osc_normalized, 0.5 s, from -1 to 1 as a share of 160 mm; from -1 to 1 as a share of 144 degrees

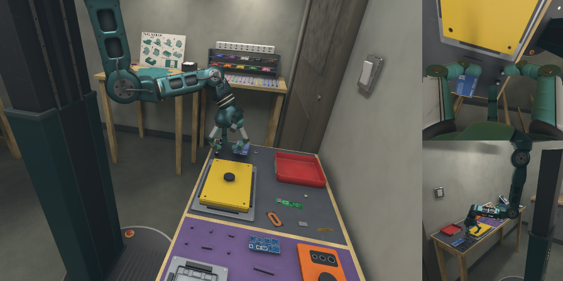R 389 145 898, -1 1 -100, -97 23 1, 44, tips 0 -31 136, 26 15 137, -26 15 136. Base. Camera 463 -559 1305, -16 86 -48, 98 21 6

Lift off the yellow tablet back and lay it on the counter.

[0.166, -0.691, -0.002, 0.000, 0.000, -0.086, 0.40, 0.000, 0.000, 0.000, 0.000, 0.000, 0.000, 0.000, 0.000, 0.000, 0.000, 0.000, 0.000]
